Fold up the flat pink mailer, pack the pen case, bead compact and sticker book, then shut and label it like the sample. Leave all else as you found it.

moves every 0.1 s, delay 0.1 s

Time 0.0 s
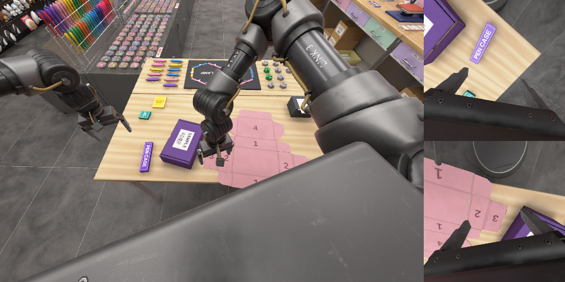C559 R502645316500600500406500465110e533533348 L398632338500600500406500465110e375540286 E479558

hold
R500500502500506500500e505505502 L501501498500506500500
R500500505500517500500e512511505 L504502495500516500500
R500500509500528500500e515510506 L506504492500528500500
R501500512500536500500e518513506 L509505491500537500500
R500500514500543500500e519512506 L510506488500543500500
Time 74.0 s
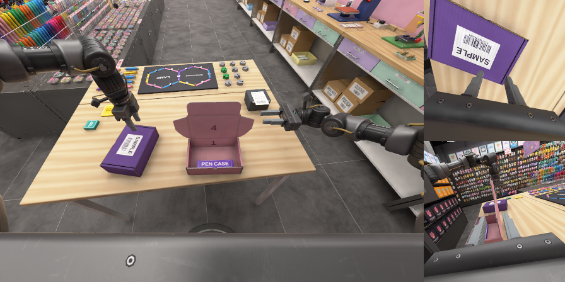C555 R549607354400500498498500600036e634573292 L417624361500600500499500600047e382534314 E500554

Re505510497 Le501508498
Re505510498 Le501508498
Re504510498 Le501509497
Re504511497 Le502510497
Re504510497 L500500500e502508498
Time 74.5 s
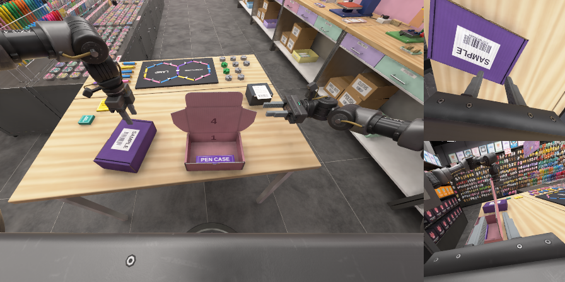C555 R549595354400500498498500600036e637568290 L416612361500600500499500600047e382528313 E500554

Re503509498 Le502506499
Re502506499 Le502505499
R500501500 L500501500
R500501500
hold
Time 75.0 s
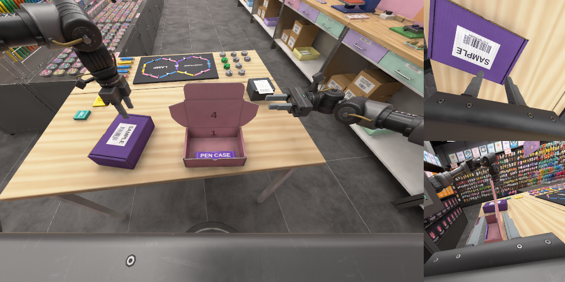C555 R549589354400500498498500600036e638564290 L416606361500600500499500600047e383524312 E500554

hold
hold
L487502504e500496498
L473503509500501500500e498495496
L460503514502508502500
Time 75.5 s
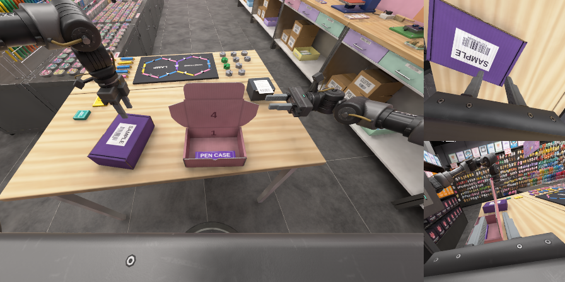C555 R549589354400500498498500600036e638564290 L413606362500600500499500600047e383523312 E500554

L453504516504516504506
L447504518506524507500
L444504519508531509514
L442504520509534510500
L442505520510535510508e475513484
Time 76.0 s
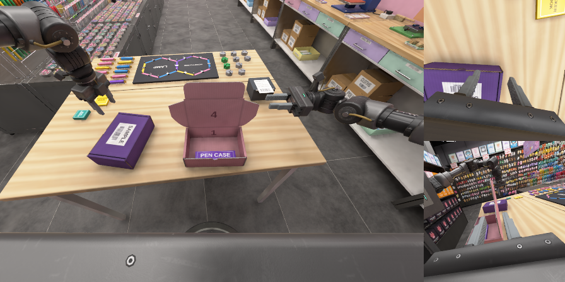C555 R549588354400500498498500600036e638564290 L385608372491599513542492590061e376523306 E500554

L441505520510535510500e472521483
L441506520509535510509e473525483
L441506521509535509500e478521484
L442507521509535510506e481521485
L444512520510535510500e485524490
